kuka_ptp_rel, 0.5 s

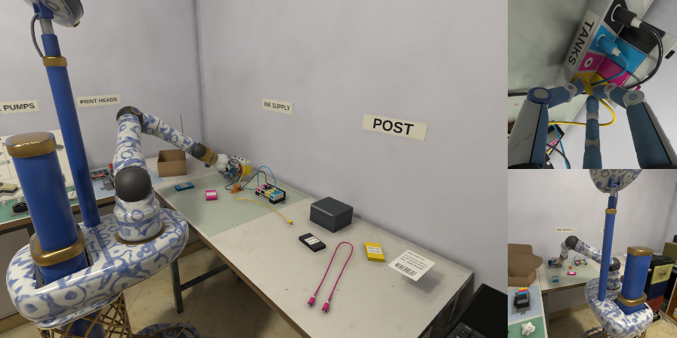R joints -78 59 -57 105 -28 -8 86, 628 276 62, 81 0 -59, 59 -1 81, 11, tips 0 -21 146, 9 5 144, -8 5 144. Torso joints 522. Base. Camera -145 -893 602, 57 74 -36, 79 -61 0

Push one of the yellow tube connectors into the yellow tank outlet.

PTP_REL {A1 -0.06, A2 0.97, A3 -0.09, A4 -0.08, A5 0.38, A6 -0.53, A7 -0.04}
GRIP(0.0)
